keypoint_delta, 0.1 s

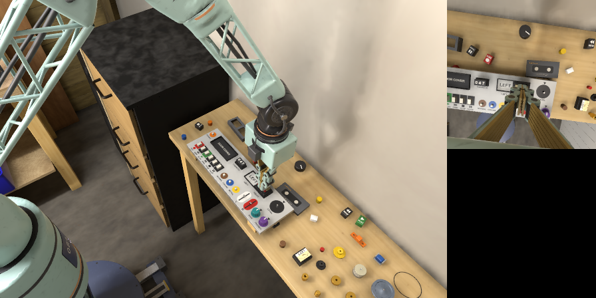R 108 869 569, 0 100 0, 57 0 -82, 0. Base. Camera 947, -2 78 63, 100 2 0

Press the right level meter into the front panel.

R500519500497500504503500496 B500500500
